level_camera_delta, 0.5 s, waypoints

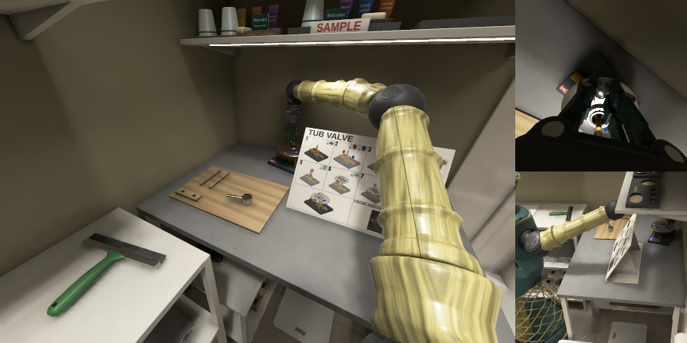R 170 373 943, 0 100 0, 99 0 -17, 21. Base. Head -30 31. Camera 494, 0 52 86, 100 0 0

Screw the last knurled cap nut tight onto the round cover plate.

R500500500500501500515
